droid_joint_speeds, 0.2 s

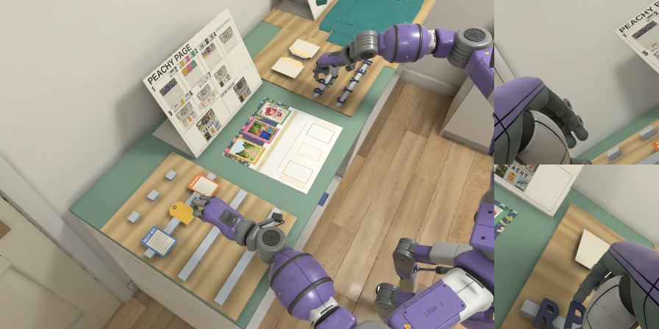R joints 123 55 -98 82 68 -54 42, 656 -319 53, 0 1 -100, 99 -10 0, 18, tips 15 24 124, 15 71 125, 7 44 69, -10 41 61. L joints 96 67 -76 93 -11 -26 95, 695 357 104, 71 1 -71, -70 -1 -71, 20, tips 15 -30 125, 24 -65 125, 6 -65 125, -10 -40 66. Torso joints 363. Base. Camera 364 666 947, 30 -48 -82, -85 -53 0

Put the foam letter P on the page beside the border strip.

[0.03, -0.32, -0.07, 0.30, -0.27, -0.21, 0.64, 0.96, 0.000, 0.000, 0.000, 0.000, 0.000, 0.000, 0.000, 0.000, 0.000, 0.000, 0.000, 0.000, -0.11, -0.04, 0.04, -0.05, -0.13, 0.01, 0.09, 0.79, 0.000, 0.000, 0.000, 0.000, 0.000, 0.000, 0.000, 0.000, 0.000, 0.000, 0.000, 0.000, 0.030, 0.000, 0.000, 0.00]
